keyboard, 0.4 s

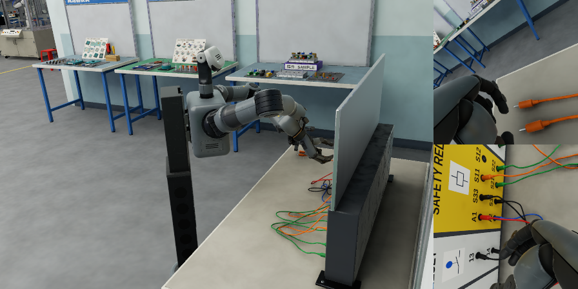R 446 717 1572, 96 24 17, -10 82 -57, 37, tips 17 20 124, 26 73 125, 6 74 125, -13 41 67. L 374 879 1980, -1 100 1, -10 1 -99, 14, tips 17 -25 107, 26 -68 109, 6 -44 75, -13 -40 67. Base. Camera 921, -2 39 92, 100 6 0

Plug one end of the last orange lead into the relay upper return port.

R> x1 L> a1 f3 w1 q1
